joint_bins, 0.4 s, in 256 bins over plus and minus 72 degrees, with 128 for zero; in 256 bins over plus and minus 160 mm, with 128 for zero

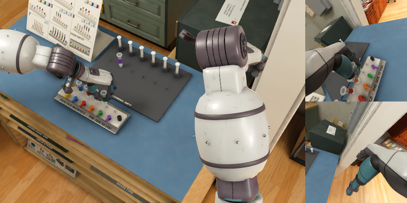R joints 114 31 -47 91 57 -109 42, 792 -155 492, 0 0 -100, 100 0 0, 119, tips 21 -14 152, 30 130 154, 6 130 155. L joints 124 75 -110 124 66 -49 37, 631 292 108, 0 0 -100, -92 38 0, 6, tips 22 -43 153, 35 -69 155, 9 -70 154. Torso joints 472. Base. Camera 285 -440 1189, 36 44 -82, 76 -65 -2

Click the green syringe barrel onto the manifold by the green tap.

128 128 128 128 128 128 128 255 128 128 128 128 128 128 128 128 128 127 128 128 128 127 129 128 0 128 128 128 128 128 128 128 128 128 128 128 128 128
